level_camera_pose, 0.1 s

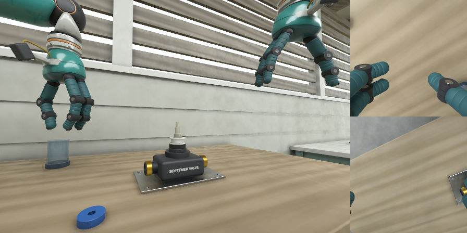R 253 -93 285, 0 100 0, -100 0 -4, 126, tips 0 -75 146, 12 74 147, -12 74 147. L -238 -3 295, 0 100 0, -96 0 27, 46, tips 0 32 145, 12 -31 146, -12 -31 147. Base. Camera 981, 0 -5 100, 100 0 0
R563477321500600500400500496126t500500500i500500500m500500500 L441499324500600500404500527046t500500500i500500500m500500500 B500500500

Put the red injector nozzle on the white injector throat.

L428503321500600499404500527046
